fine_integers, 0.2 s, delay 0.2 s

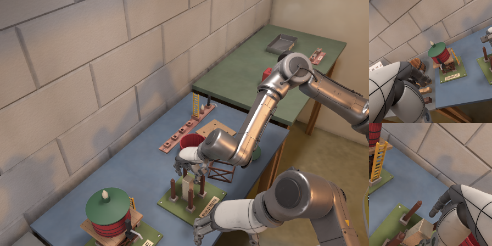R 726 -11 125, 0 1 -100, 93 -37 -1, 31, tips 13 17 134, 16 82 135, 7 48 75, -11 45 66. L 556 302 330, 0 0 -100, -100 0 0, 104, tips 9 10 133, 25 -112 135, 6 -113 135, -11 -113 131. Base. Camera 558 683 969, 19 -74 -64, -97 -24 -1
72632,-1132,12474,-25941,-17594,-7,3116,1314,1734,13389,1609,8182,13523,685,4758,7469,-1065,4491,6618,55631,30198,32985,22218,-22186,-33,10370,876,995,13308,2488,-11244,13485,650,-11258,13531,-1133,-11320,13130,0,0,0

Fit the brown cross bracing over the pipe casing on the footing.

72556,-1108,15184,-25941,-17594,9,2997,1294,1815,13375,1612,8253,13519,690,4700,7980,-1063,4372,7124,55596,30219,33011,22223,-22190,-29,10370,876,995,13308,2488,-11244,13485,650,-11258,13531,-1133,-11320,13130,1,2,0
